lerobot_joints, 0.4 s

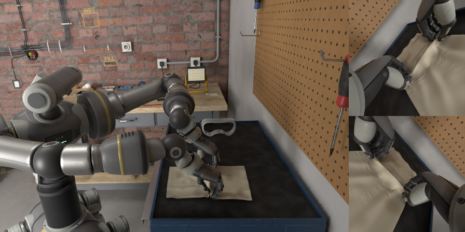R joints 124 -14 -95 47 95 -50 7, 727 262 15, 1 4 -100, 57 82 4, 0, tips 14 38 101, 18 51 105, 3 49 105, -11 45 102, -23 47 92. L joints -14 110 40 119 62 -68 80, 639 357 15, 3 2 -100, -89 -45 -3, 0, tips 15 -39 101, 18 -50 105, 3 -48 104, -11 -45 102, -23 -47 92. Torso joints 146. Camera 1143 -222 508, -71 61 -36, 67 74 -5
{"right_j1.pos": 124.1, "right_j2.pos": -13.9, "right_j3.pos": -94.8, "right_j4.pos": 47.1, "right_j5.pos": 94.8, "right_j6.pos": -50.0, "right_j7.pos": 6.8, "right_grip.pos": 0, "right_thumb_x.pos": 14.4, "right_thumb_y.pos": 38.3, "right_thumb_z.pos": 100.9, "right_index_x.pos": 17.8, "right_index_y.pos": 50.7, "right_index_z.pos": 104.9, "right_middle_x.pos": 3.3, "right_middle_y.pos": 49.3, "right_middle_z.pos": 104.9, "right_ring_x.pos": -10.5, "right_ring_y.pos": 45.0, "right_ring_z.pos": 102.2, "right_little_x.pos": -23.5, "right_little_y.pos": 46.6, "right_little_z.pos": 91.8, "left_j1.pos": -14.1, "left_j2.pos": 110.3, "left_j3.pos": 39.9, "left_j4.pos": 119.3, "left_j5.pos": 61.7, "left_j6.pos": -68.4, "left_j7.pos": 80.0, "left_grip.pos": 0, "left_thumb_x.pos": 14.6, "left_thumb_y.pos": -38.8, "left_thumb_z.pos": 101.0, "left_index_x.pos": 18.1, "left_index_y.pos": -50.2, "left_index_z.pos": 104.9, "left_middle_x.pos": 3.3, "left_middle_y.pos": -48.1, "left_middle_z.pos": 103.8, "left_ring_x.pos": -10.8, "left_ring_y.pos": -45.3, "left_ring_z.pos": 102.2, "left_little_x.pos": -23.2, "left_little_y.pos": -46.6, "left_little_z.pos": 91.9, "t1.pos": 146.2}

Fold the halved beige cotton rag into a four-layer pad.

{"right_j1.pos": 125.5, "right_j2.pos": -12.9, "right_j3.pos": -92.3, "right_j4.pos": 48.3, "right_j5.pos": 90.2, "right_j6.pos": -41.2, "right_j7.pos": 11.1, "right_grip.pos": 1, "right_thumb_x.pos": 15.3, "right_thumb_y.pos": 49.3, "right_thumb_z.pos": 95.8, "right_index_x.pos": 16.8, "right_index_y.pos": 38.7, "right_index_z.pos": 100.9, "right_middle_x.pos": 3.8, "right_middle_y.pos": 44.0, "right_middle_z.pos": 102.3, "right_ring_x.pos": -10.5, "right_ring_y.pos": 44.9, "right_ring_z.pos": 102.2, "right_little_x.pos": -23.5, "right_little_y.pos": 47.2, "right_little_z.pos": 91.8, "left_j1.pos": -10.5, "left_j2.pos": 112.1, "left_j3.pos": 41.1, "left_j4.pos": 115.5, "left_j5.pos": 61.8, "left_j6.pos": -71.1, "left_j7.pos": 79.7, "left_grip.pos": 1, "left_thumb_x.pos": 15.2, "left_thumb_y.pos": -49.6, "left_thumb_z.pos": 95.8, "left_index_x.pos": 17.1, "left_index_y.pos": -38.2, "left_index_z.pos": 100.9, "left_middle_x.pos": 3.3, "left_middle_y.pos": -44.1, "left_middle_z.pos": 102.8, "left_ring_x.pos": -10.9, "left_ring_y.pos": -45.2, "left_ring_z.pos": 102.3, "left_little_x.pos": -23.4, "left_little_y.pos": -46.9, "left_little_z.pos": 91.9, "t1.pos": 146.4}
